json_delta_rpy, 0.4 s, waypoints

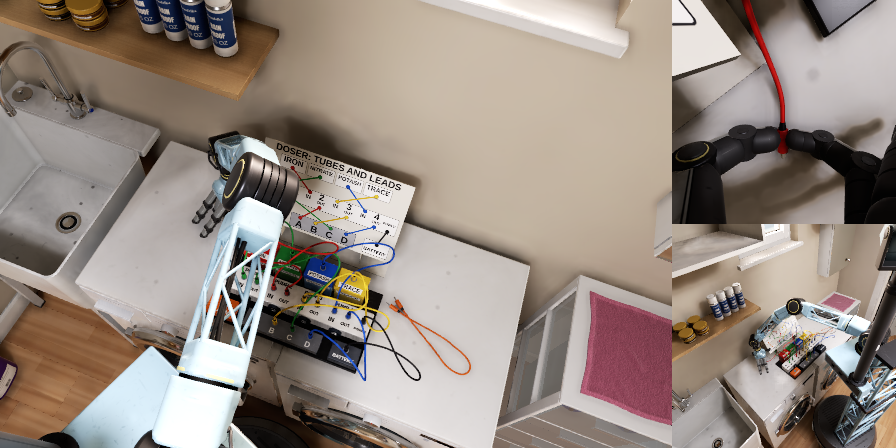R 618 528 6, -12 -11 -99, -94 32 8, 5, tips 0 -16 158, 30 123 159, 0 12 159, -30 123 159. Base. Camera 169 -161 1401, 39 28 -88, 64 -76 5

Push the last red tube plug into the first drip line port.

{"arm": {"position": {"x": 0.1, "y": 0.3, "z": 3.7}, "grip": 0.00, "thumb": {"thumb_x": 0.0, "thumb_y": 8.3, "thumb_z": -3.9}, "index": {"index_x": 0.0, "index_y": -6.1, "index_z": 4.7}, "middle": {"middle_x": 0.0, "middle_y": -10.9, "middle_z": -4.8}, "ring": {"ring_x": 0.0, "ring_y": -6.1, "ring_z": 4.7}}}
